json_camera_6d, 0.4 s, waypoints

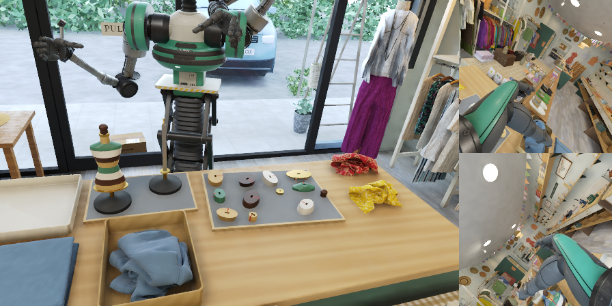R -544 -356 1034, 80 19 -57, -59 13 -80, 96, tips 15 -12 123, 21 106 124, 4 106 125, -13 107 122, -28 104 102. L -46 -344 907, -48 68 -55, -87 -28 40, 96, tips 15 12 123, 21 -106 124, 4 -106 125, -13 -107 122, -28 -104 102. Base. Camera 697, 7 -88 -48
{"right": {"position": [-0.544, -0.356, 1.034], "rotation": [0.071, -0.973, -0.218, -0.591, 0.134, -0.796], "gripper": 0.096, "thumb": [0.015, -0.012, 0.123], "index": [0.021, 0.106, 0.124], "middle": [0.004, 0.106, 0.125], "ring": [-0.013, 0.107, 0.122], "little": [-0.028, 0.104, 0.102]}, "left": {"position": [-0.046, -0.344, 0.907], "rotation": [-0.119, -0.672, -0.731, -0.870, -0.284, 0.403], "gripper": 0.096, "thumb": [0.015, 0.012, 0.123], "index": [0.021, -0.106, 0.124], "middle": [0.004, -0.106, 0.125], "ring": [-0.013, -0.107, 0.122], "little": [-0.028, -0.104, 0.102]}, "base": [0.000, 0.000, 0.000]}

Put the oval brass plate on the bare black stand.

{"right": {"position": [-0.543, -0.356, 1.033], "rotation": [0.072, -0.973, -0.217, -0.591, 0.134, -0.796], "gripper": 0.096, "thumb": [0.015, -0.012, 0.123], "index": [0.021, 0.106, 0.124], "middle": [0.004, 0.106, 0.125], "ring": [-0.013, 0.107, 0.122], "little": [-0.028, 0.104, 0.102]}, "left": {"position": [-0.045, -0.343, 0.907], "rotation": [-0.119, -0.672, -0.731, -0.870, -0.284, 0.403], "gripper": 0.082, "thumb": [0.015, 0.012, 0.123], "index": [0.017, -0.106, 0.124], "middle": [0.005, -0.055, 0.105], "ring": [-0.013, -0.064, 0.114], "little": [-0.026, -0.075, 0.109]}, "base": [0.000, 0.000, 0.000]}
